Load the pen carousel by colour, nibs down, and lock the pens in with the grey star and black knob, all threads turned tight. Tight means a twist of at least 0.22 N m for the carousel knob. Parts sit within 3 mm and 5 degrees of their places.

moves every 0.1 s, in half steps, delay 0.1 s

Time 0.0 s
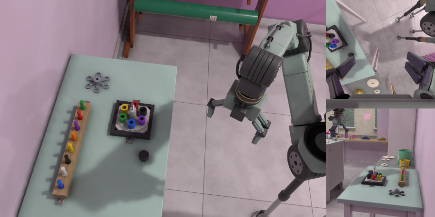C556 R559703375499600503588502453120e604684440

hold
B505502500
B516508500
B531515500
B541520500
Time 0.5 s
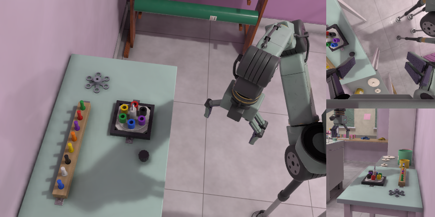C556 R553702373499600503588503453120e597684438

B542520500
B534517500
B520510500
hold
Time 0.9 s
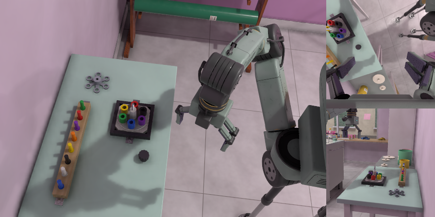C556 R536703368499600503588502453120e581684433

hold
hold
hold
hold
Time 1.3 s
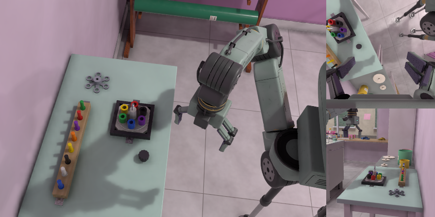C556 R537702369499600503588502453120e582684433

hold
R490502501502492504460
R478506504504484506460
R466512506505474510460
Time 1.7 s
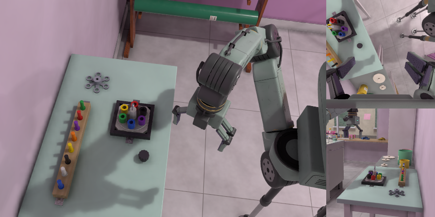C556 R535703369496600504591505458116e580685434

R457514507507468513460
R455514507507466515460e473524506
R455512507507466515460e477522506
R455512507509466515468
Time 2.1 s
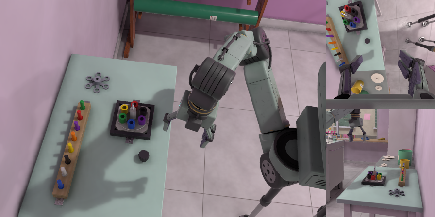C556 R526706371485599507597516482083e574690435

R455514507511466515500
R455514507511468515500e488518505
R455514509513466515500e508502505
R455512509515466513500e508500505
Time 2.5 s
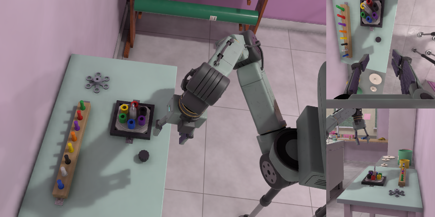C556 R517709372475596509597525504060e570694435

R455512509515468513500e494510504
R453514507515468513500e486520505
R455514507515468513500
R455512507517468513500
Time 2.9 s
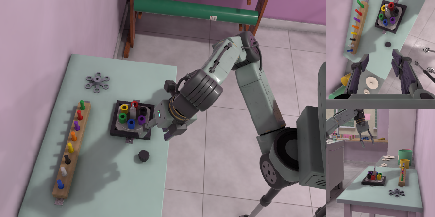C556 R508711374463592513590531530060e569695436

R455512509519470513500
R455514509519470513500
R455514509521470512500
R453514509521470512500e496514506
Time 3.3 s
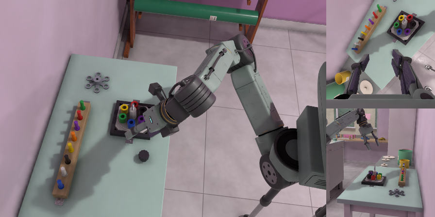C556 R497715376451586516576533557060e566701438

R453512507521470512500
R455512507523472512500
R455512507525472512500
R455512507525472512500
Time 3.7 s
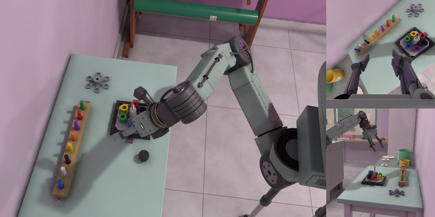C556 R488717377442579518561528574060e565703438

R457512507523474510500
R455514509525474510500
R455512509527476510500e492520505
R455512507527476510500
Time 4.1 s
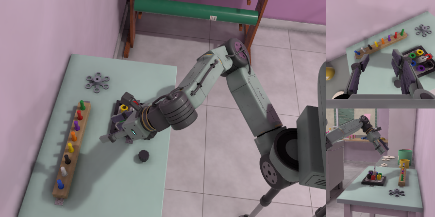C556 R478720379432570521542514590060e563707439

R458512505525476510500
R468510506521482510500
R477506506516488507500
R488502503
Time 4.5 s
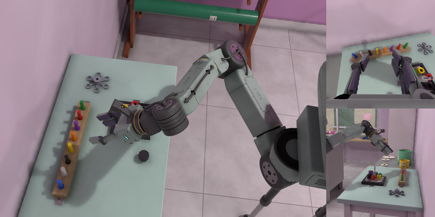C556 R470722380425563521528501596060e563710440

R496502500502498500500
hold
R500500500
R498502500500500500464
R488514499
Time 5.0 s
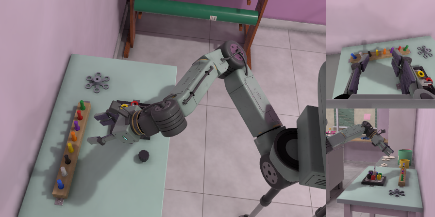C556 R470722380425563521527500596060e563710440

R474532498500498500500
R460552497
R450566498500498500500
R448572500500498500500
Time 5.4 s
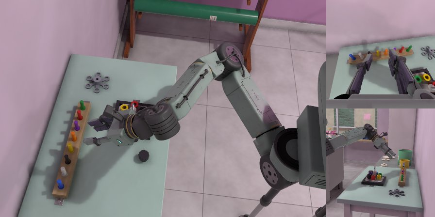C556 R463730380425563521526500596034e558715439

R450570502
R462556503500498502500e488526499
R474540504
R488520503500498500500
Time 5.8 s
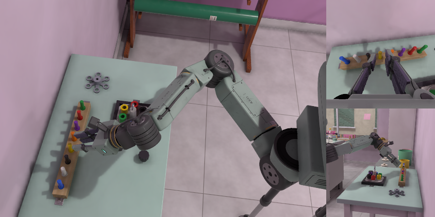C556 R455742380425563520525500597024e555720438

hold
hold
hold
hold
R488512505
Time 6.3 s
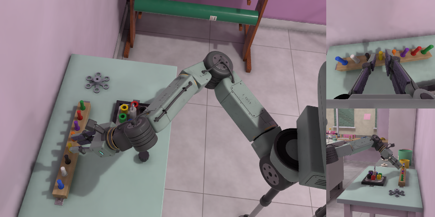C556 R453745380424563519524500597024e555721439

R473522508
R473524508
R482516505500500500484
R490510503
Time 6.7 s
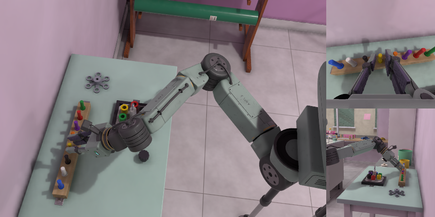C556 R449748382425563519524500597024e553723438

R494504502
hold
hold
R500500500
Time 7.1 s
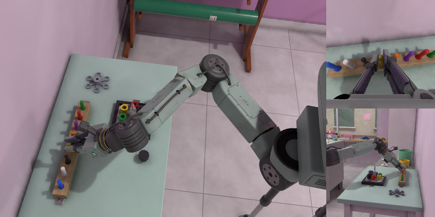C556 R447750382424563519524500597012e552724438

R500500500500500500496
hold
hold
R500474500
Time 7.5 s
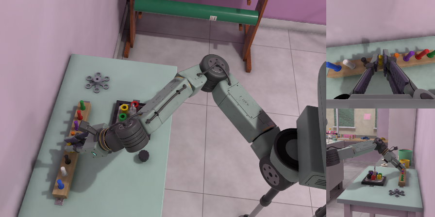C556 R447750382424563519524500597011e552724438

R502446502500502500500
R513426513500508500500
R526426526500514500500
R549448550500520500500
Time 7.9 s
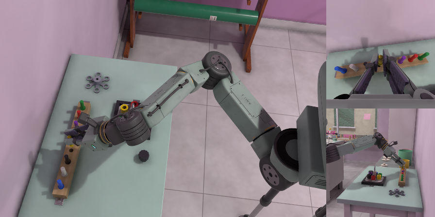C556 R450737385426563523529500596011e554718437

R567476567500520500500e560480532
R578494580500520500500
R582498582500520500500
R582502582500518500500
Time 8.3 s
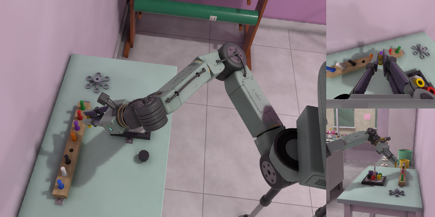C556 R463733398429562532541500591011e564715443

R580502582500518498500
R576502580500518498500
R571504571500518498500e577502522
R552514552500514500500
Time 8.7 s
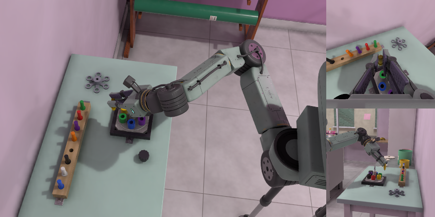C556 R480733414433562541552500585011e581718450

R530522530500510500500
R511518513502506498500
R504508504
hold
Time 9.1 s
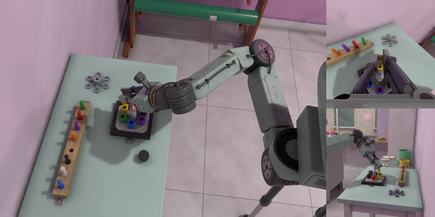C556 R486736420436562545558499582011e589719452

hold
R498510498
R498518496
R500524496
R500526498
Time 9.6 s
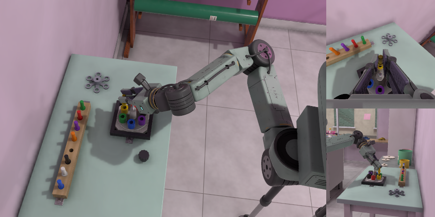C556 R486738420436562545558499582011e589720452

R500524500
R500522500
R500514500
hold
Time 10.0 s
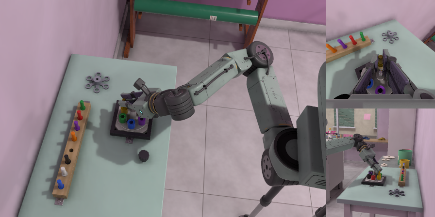C556 R486743420436562545558499582011e589722453

hold
R500500500500500500510
R500500500500500500508
hold
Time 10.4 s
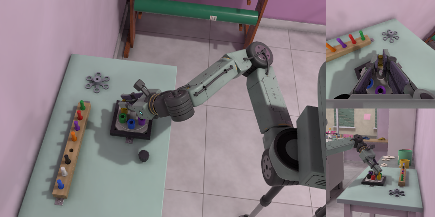C556 R486744420436562545558499582012e589723453

hold
hold
hold
R500478500
R500454500
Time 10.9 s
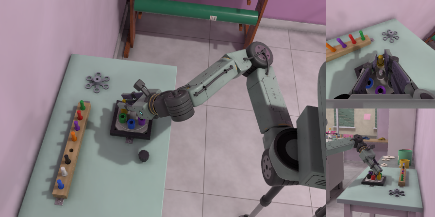C556 R486744420436562545558499582019e589723453

R496440500
R490442499
R472466496500498500500
R450498492502494502500
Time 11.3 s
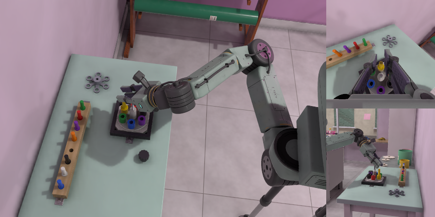C556 R485733420436562545557499582019e588718452

R429526489502492504500e458510493
R417540488502490504505e451518490
R414546492502488504500e451526490
R414550496502488504500e453532491
